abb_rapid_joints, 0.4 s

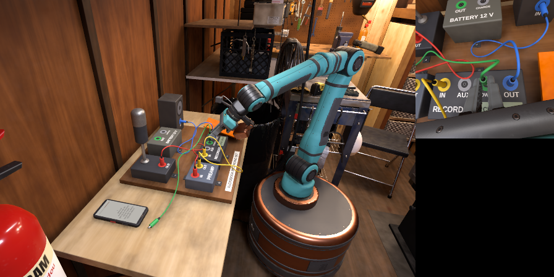R joints -66 -15 119 -30 44 -132, 360 472 103, 54 35 -76, 55 -84 0, 11. Camera -137 1185 596, 51 -70 -51, -80 -60 2
MoveAbsJ [-65.6,-15.2,119.5,-29.7,44.1,-131.9], vmax, fine, tool0;
g_MoveTo 11.0;

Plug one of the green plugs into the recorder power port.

MoveAbsJ [-65.6,-15.0,120.5,-30.5,43.1,-130.8], vmax, fine, tool0;
g_MoveTo 0.0;
